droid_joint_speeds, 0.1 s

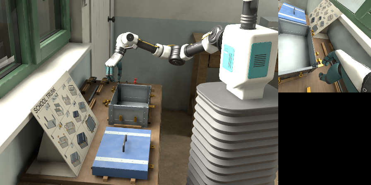R joints 26 55 88 79 -85 -27, 485 -457 153, -9 11 -99, 84 53 -2, 31, tips 15 24 124, 24 70 125, 7 69 125, -10 40 66, -22 39 60. Torso joints 311. Base. Camera 826 1182 765, -26 -89 -38, -96 26 4

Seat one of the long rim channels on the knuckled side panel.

[0.21, -0.35, -0.25, -0.80, 0.10, 0.40, 0.75, 0.005, -0.010, 0.000, 0.000, 0.000, 0.000, 0.000, 0.000, 0.000, 0.000, 0.000, 0.000, 0.000, 0.000, 0.000, 0.000, 0.000, 0.000, 0.00]
